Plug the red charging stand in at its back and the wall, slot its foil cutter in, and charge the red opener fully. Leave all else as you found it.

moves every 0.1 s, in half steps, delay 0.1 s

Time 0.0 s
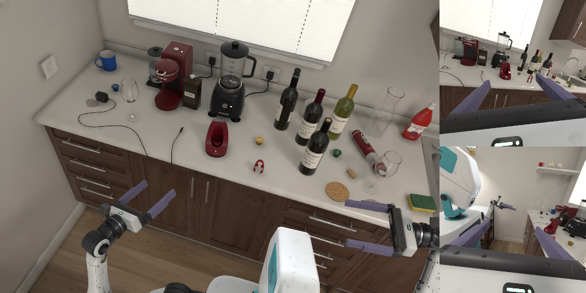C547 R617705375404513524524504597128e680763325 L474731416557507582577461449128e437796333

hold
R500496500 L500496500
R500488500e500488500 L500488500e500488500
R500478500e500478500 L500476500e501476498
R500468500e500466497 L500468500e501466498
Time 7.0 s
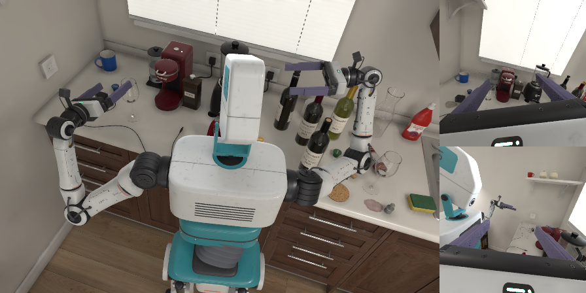C547 R580658483401513506507504600128e651716445 L433684498542507590584460464128e410749409

B521499474
R497498497 L497500495 B511500486
R497498497
hold
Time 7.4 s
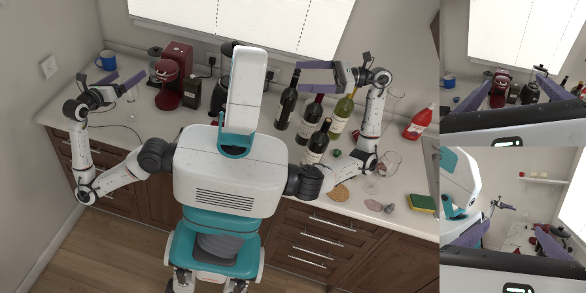C547 R585658486401513511512504599128e654716444 L439684508547507588583461460128e412749421

L497498497
hold
hold
hold
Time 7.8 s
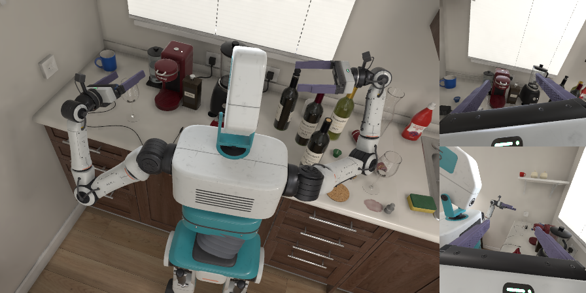C547 R585658486401513511511504599128e654716444 L438684508546507588583461460128e412749421

hold
R490504499498502496500 L510508506497502497497
R477508499495506490491 L521520516491504492488
R457512497489510482500 L534534527486508485500
R442516497486514477484 L549546535480510480478
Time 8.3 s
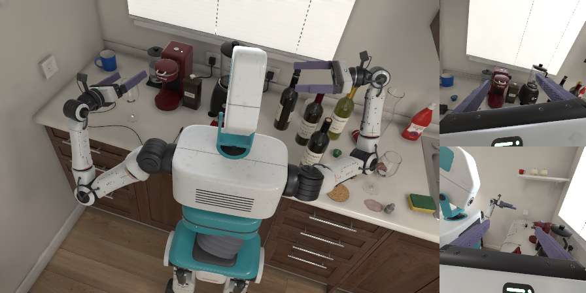C547 R581659486403519513515506599127e655713445 L442687510549509587580455460128e412750421

R435520499483516474500 L558554540476512479500
R435522496483516474493 L564556540476514479487
R436526494484518473500 L565558538475516480500
R437530496484518473492 L568560535475516483486
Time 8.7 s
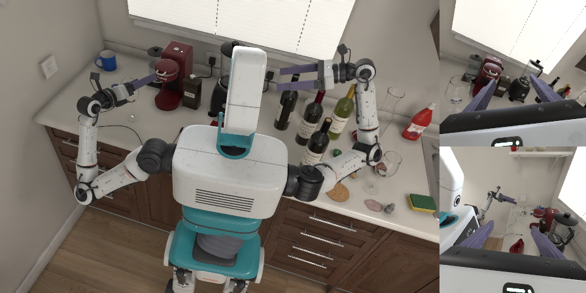C547 R567664485411540521528514595105e654701448 L455699519559515579567436462094e411749421

R442534497485518474500 L570562532475518486500
R444538497487520473492 L571564528475522489484
R447540497487522473500 L571564522476524495500
R447544497485522474491 L571562516477524499486
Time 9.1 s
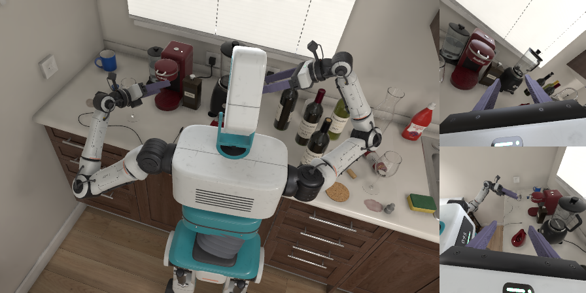C547 R554672484426561527546517587089e648689455 L471713526572523565554423466064e408745427

R450550496487522475500 L567562511479524506500
R456554496490522475490 L560562507481524513491
R459558496490522475500 L548558502483522520500
R459564496488524477491 L538552496486520525494
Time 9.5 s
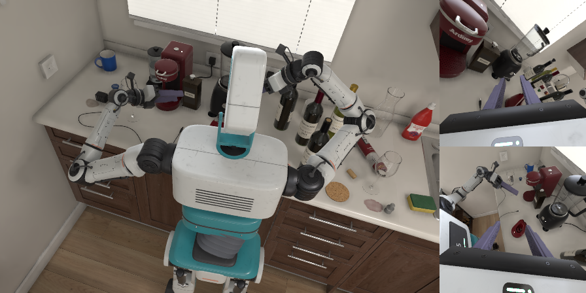C547 R542685483447578533565513575070e637678462 L486728528581539544554422469041e404735437

R463570497488526477500 L528548495489518528500
R466576497490526478492 L521544494491516529500
R469582496490528481500 L514542493491514532500
R473586498492530482494 L505540494490512533500
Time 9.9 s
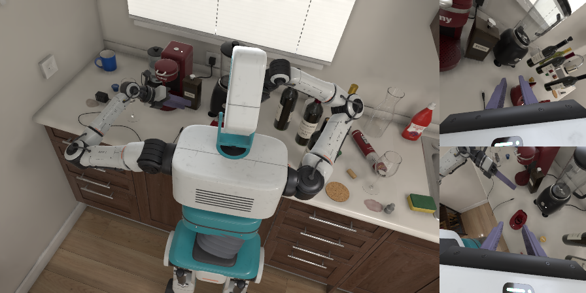C547 R535700483466588534579506561053e624671468 L491737527576557531565431468035e403725448

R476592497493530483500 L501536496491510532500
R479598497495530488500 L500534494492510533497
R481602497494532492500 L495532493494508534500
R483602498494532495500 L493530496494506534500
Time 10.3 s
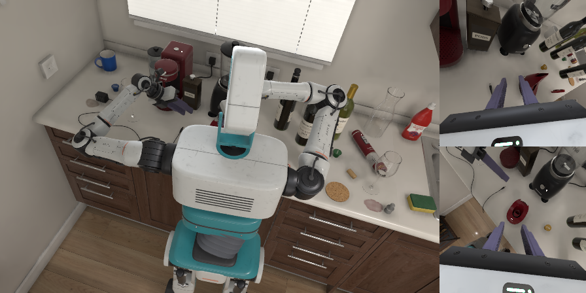C547 R529721482485592535592499540047e611671473 L492746526561576521578447466035e408725460

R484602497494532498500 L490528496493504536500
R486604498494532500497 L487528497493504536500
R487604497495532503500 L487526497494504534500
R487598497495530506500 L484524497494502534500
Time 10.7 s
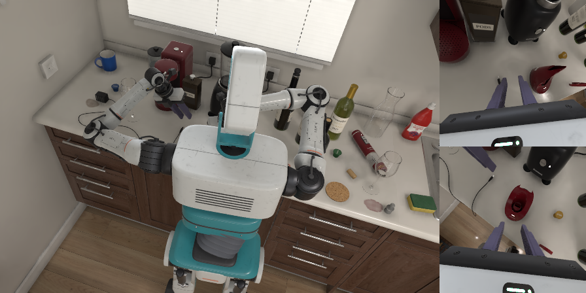C547 R526748482497594533599499513047e601680478 L489753525536592514589471465032e415724470

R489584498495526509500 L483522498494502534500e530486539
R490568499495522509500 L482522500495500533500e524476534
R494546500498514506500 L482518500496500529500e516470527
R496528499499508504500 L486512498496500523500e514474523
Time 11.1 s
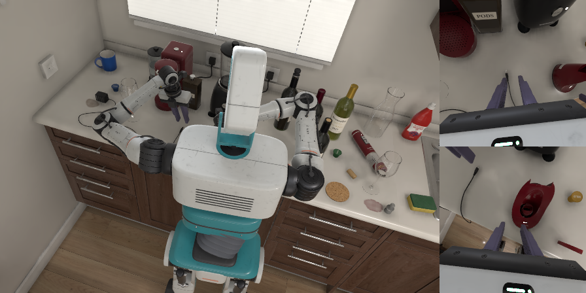C547 R524762481497595530600504497044e598689480 L485757524514598510593490466032e420719477

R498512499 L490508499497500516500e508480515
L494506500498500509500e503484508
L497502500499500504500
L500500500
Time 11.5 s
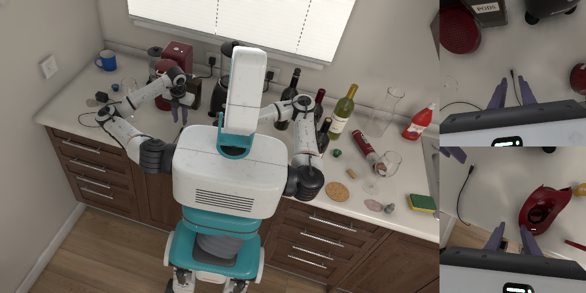C547 R523765481496595530600506494044e598690481 L483759524503600508594500466032e422716480

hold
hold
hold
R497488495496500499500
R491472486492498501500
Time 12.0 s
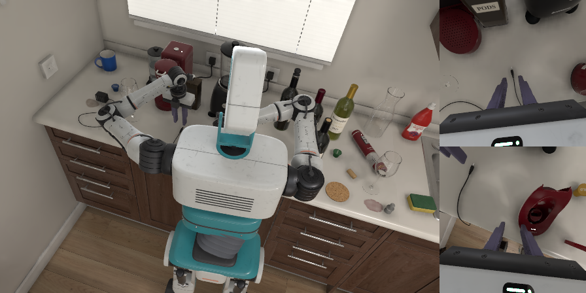C547 R523763480497596528600505495044e598689481 L483759524503600508594500466032e422716480

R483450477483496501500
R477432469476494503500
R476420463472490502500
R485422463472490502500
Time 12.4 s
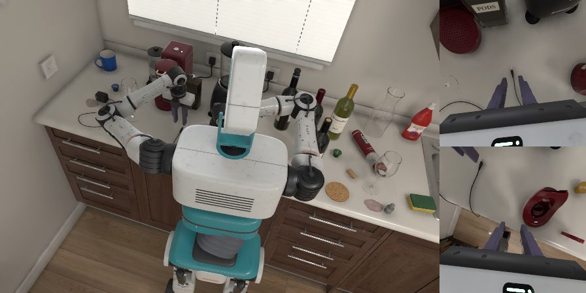C547 R519749475494599513600506499044e597685480 L483759524503600508594500466032e422716480

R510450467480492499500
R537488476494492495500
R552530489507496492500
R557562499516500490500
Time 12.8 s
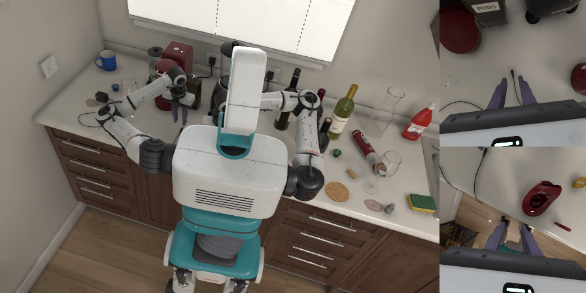C547 R527748469498600508600502503044e601684479 L483759524503600508594500466032e422716480

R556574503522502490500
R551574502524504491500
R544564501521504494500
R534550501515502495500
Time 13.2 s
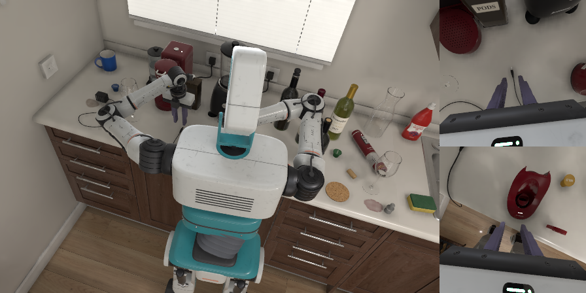C547 R537763470503597524600496501044e605688479 L483759524503600508594500466032e422716480

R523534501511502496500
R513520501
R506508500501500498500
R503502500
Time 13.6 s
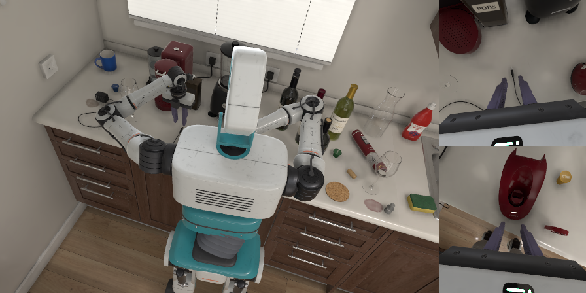C547 R540767470505596528600495500044e605689479 L483759524503600508594500466032e422716480

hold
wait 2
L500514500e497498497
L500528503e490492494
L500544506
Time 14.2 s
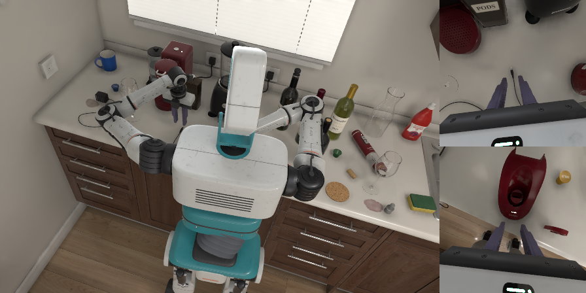C547 R540767470505596528600495500044e605689479 L483761524503600508594500466032e421715479

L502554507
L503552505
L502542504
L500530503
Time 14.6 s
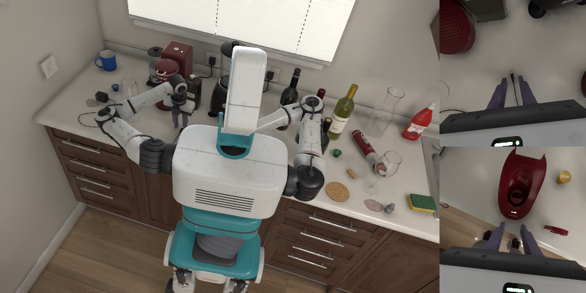C547 R540767470505596528600495500044e605689479 L484772526503600508594500466032e421719478

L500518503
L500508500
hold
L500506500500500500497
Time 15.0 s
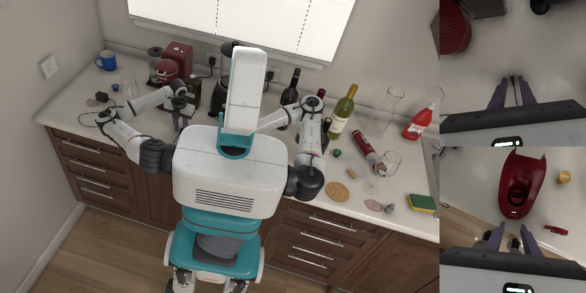C547 R540767470505596528600495500044e605689479 L484774526503600508594500466032e421720478

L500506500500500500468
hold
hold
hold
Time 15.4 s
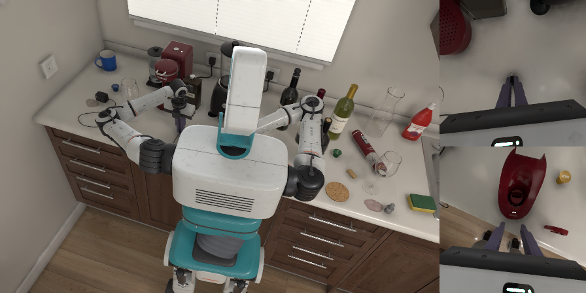C547 R540767470505596528600495500044e605689479 L484774526503600509594500466008e421720478

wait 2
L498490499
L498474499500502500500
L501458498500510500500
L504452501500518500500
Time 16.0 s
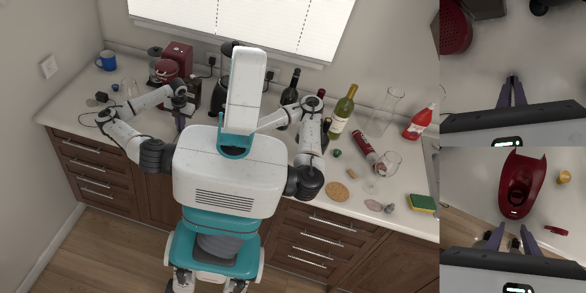C547 R540767470505596528600495500044e605689479 L484771526503600509593500464008e421718478

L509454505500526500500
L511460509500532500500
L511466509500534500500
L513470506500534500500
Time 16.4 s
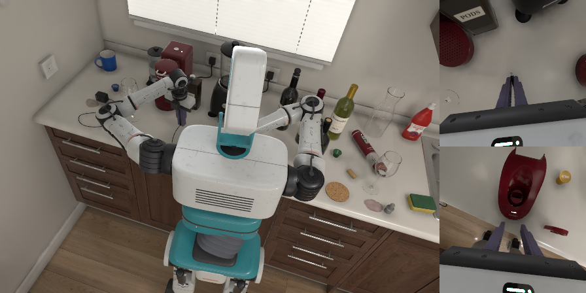C547 R540767470505596528600495500044e605689479 L485761527505600508584500445008e423714481

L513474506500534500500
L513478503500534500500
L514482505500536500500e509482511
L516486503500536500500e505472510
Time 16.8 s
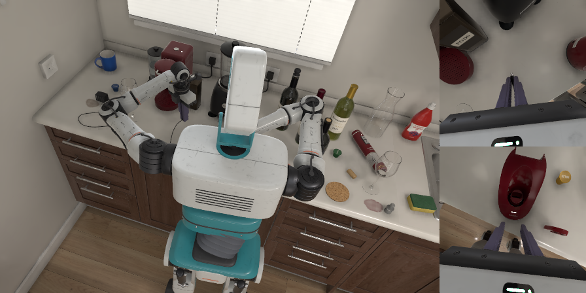C547 R540767470505596528600495500044e605689479 L488756528507600506566500425008e425711484

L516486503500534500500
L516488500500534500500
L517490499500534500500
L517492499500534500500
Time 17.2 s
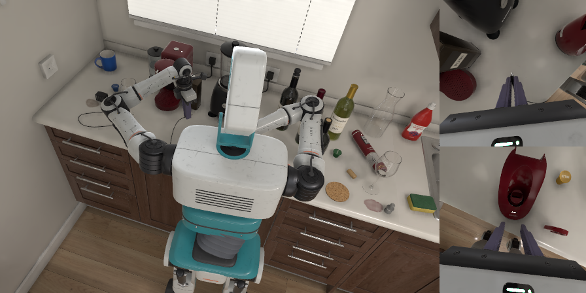C547 R540767470505596528600495500044e605689479 L492753529508600504543500410008e428708486

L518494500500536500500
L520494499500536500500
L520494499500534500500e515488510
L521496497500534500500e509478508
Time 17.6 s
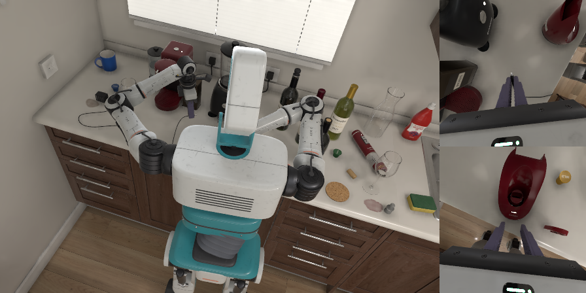C547 R540767470505596528600495500044e605689479 L496751528509600501517500401008e431707488

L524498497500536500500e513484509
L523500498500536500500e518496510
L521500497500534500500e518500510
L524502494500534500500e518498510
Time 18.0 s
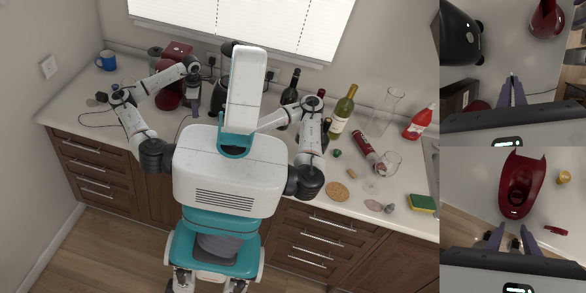C547 R540767470505596528600495500044e605689480 L501751528509600499489500401008e435705491

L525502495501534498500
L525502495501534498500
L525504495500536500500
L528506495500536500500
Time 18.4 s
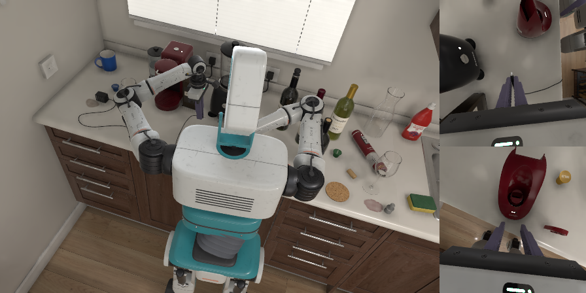C547 R540767470505596528600495500044e605689479 L507751527509600497463500407008e439705493

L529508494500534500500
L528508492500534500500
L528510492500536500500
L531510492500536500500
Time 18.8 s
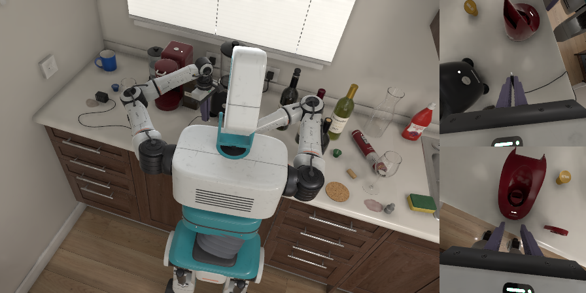C547 R540767470505596528600495500044e605689479 L513753525507600495439500421008e445705495

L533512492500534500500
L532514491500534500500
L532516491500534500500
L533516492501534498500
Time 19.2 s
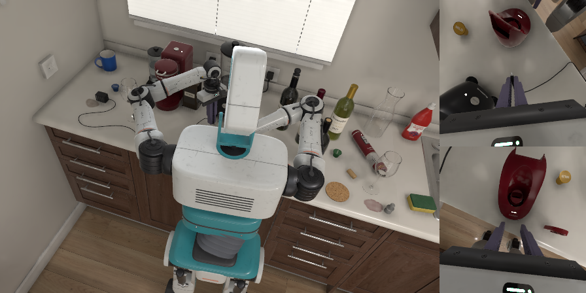C547 R540767470505596528600495500044e605689479 L520756523505600492420500440008e451706497

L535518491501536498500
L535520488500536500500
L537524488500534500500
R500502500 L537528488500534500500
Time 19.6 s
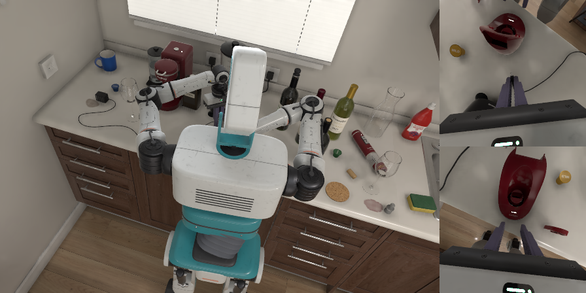C547 R540767470505596528600495500044e605689479 L528760521503600491407500464008e459708499

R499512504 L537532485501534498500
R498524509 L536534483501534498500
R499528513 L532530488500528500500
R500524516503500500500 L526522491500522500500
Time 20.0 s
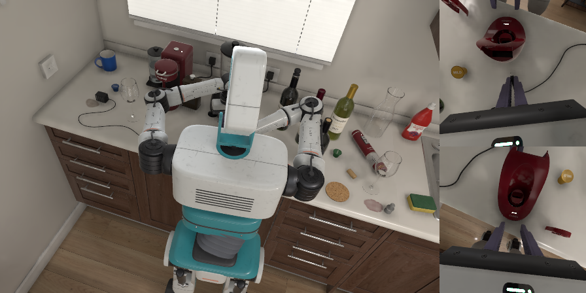C547 R539770471505596528600495500044e605692480 L536767518501600491401500489008e466710499

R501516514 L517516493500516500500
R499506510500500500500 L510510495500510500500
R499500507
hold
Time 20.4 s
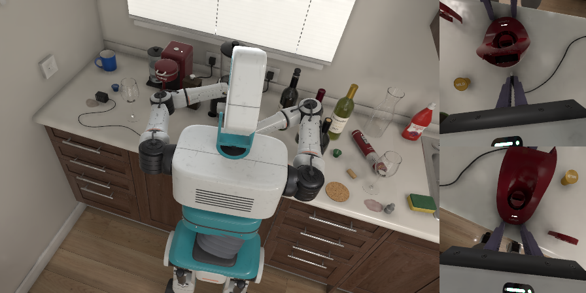C547 R539773474505596528600495500044e605693480 L540771516500600491400500500008e469711499

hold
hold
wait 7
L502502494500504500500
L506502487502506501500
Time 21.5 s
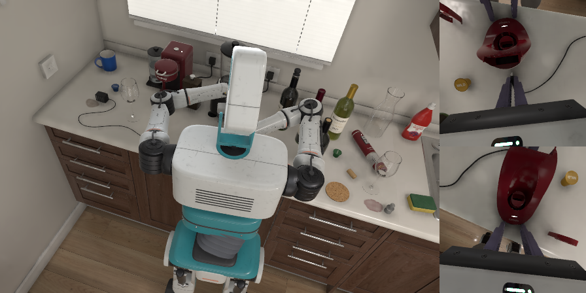C547 R539773474505596529600495500044e605693480 L540771516500600491400500501008e469711499

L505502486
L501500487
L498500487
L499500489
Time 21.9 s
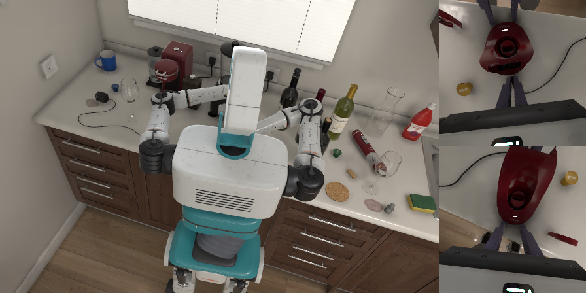C547 R539773474505596529600495500044e605693480 L540771513499600492400500503008e468712499

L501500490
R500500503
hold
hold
